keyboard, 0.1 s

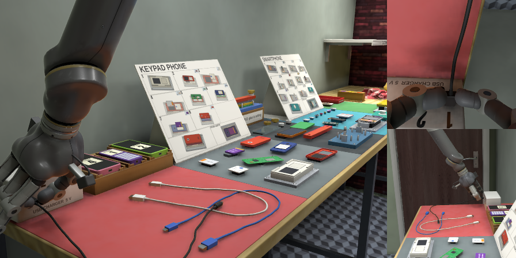R -289 296 684, -41 87 29, -60 -1 -80, 9, tips 0 -18 157, 30 94 176, 0 14 159, -30 106 171. Camera 1161, 0 22 98, 100 -1 0

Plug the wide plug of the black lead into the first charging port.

> x9
